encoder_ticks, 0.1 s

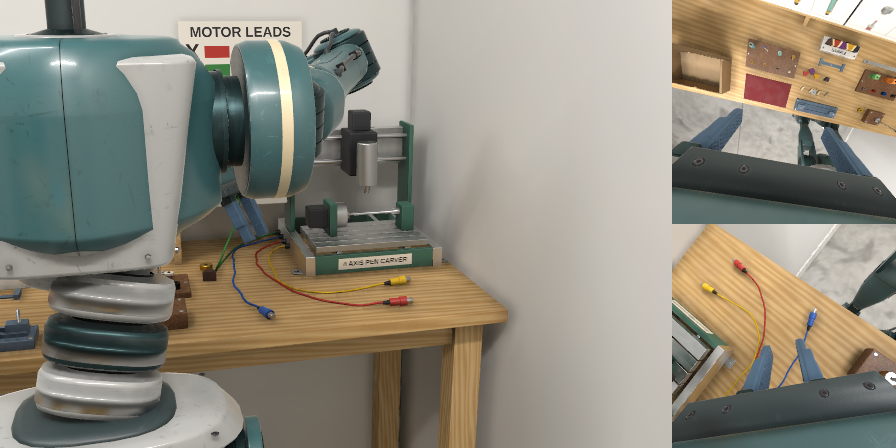R joints 102 32 -120 90 -77 96 4, 435 -250 123, -32 -37 -87, -75 66 -1, 33. L joints -21 130 33 84 127 -98 16, 429 392 407, 0 0 -100, 0 -100 0, 110. Torso joints 458. Base. Camera -813 -57 499, 93 -25 -28, -26 -97 1
3208,2417,682,3071,1167,3142,2089,33,1807,3529,2422,3009,3489,933,2231,110,458,0,0,2048

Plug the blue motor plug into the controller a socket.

3189,2436,683,3080,1196,3126,2187,33,1807,3529,2422,3009,3489,933,2231,110,458,0,0,2048
